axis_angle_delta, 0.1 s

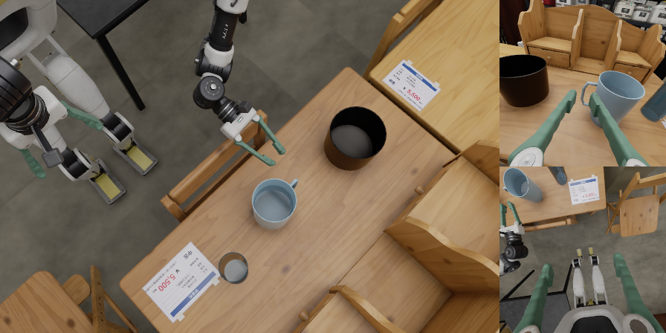R 433 -23 500, 0 0 -100, 0 -100 0, 124. L 663 342 154, 94 9 -34, 9 -100 -2, 27. Camera 882 36 1278, -21 20 -96, 70 71 -1

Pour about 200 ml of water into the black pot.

right position: 0.0 0.0 0.0
left position: 1.2 -0.1 -0.7; rotation: -0.63 0.71 -0.30 0.1
